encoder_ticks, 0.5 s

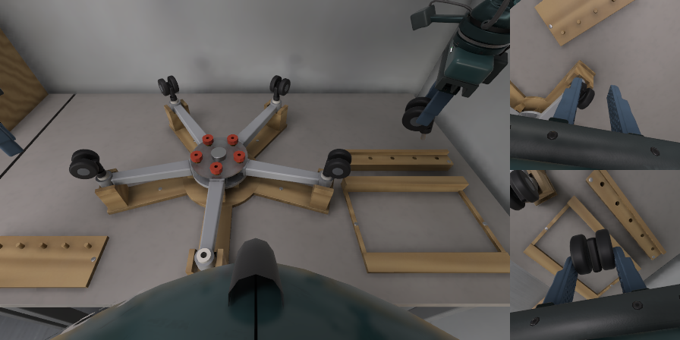R joints 104 60 -91 99 -86 95 -22, 482 -319 268, 12 -1 -99, 86 -49 11, 45. L joints 103 78 -90 102 95 -102 -18, 409 423 251, 0 0 -100, 67 74 0, 33. Torso joints 403. Base. Head 0 49. Camera 107 0 528, 66 0 -76, 0 -100 0
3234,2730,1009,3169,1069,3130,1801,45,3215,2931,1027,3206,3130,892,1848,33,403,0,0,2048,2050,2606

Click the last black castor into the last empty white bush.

3231,2589,1034,3294,1185,3163,1649,34,3215,2932,1027,3206,3130,892,1847,34,403,0,0,2048,2050,2606
